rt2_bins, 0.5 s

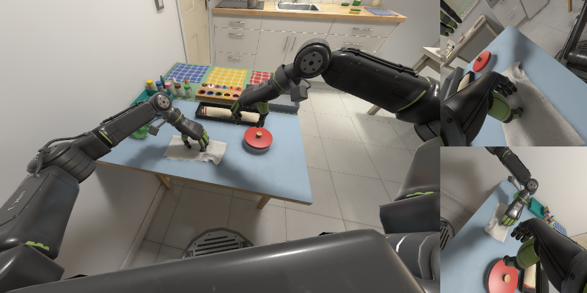R 433 -151 189, -1 0 -100, 41 91 0, 48, tips 15 15 125, 21 78 125, 4 79 125, -12 78 122, -28 81 109. L 490 40 15, -1 0 -100, 36 93 -1, 40, tips 15 -19 124, 21 -74 126, 4 -74 125, -12 -75 121, -27 -77 110. Base. Camera 96 -11 518, 60 -8 -79, -14 -99 0

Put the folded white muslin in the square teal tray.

0 128 128 128 128 128 128 126 128 128 128 128 128 128 128 128 128 128 128 128 128 128 128 128 128 128 128 128 128 199 128 124 128 128 136 128 128 134 128 128 134 128 128 132 128 128 128 128
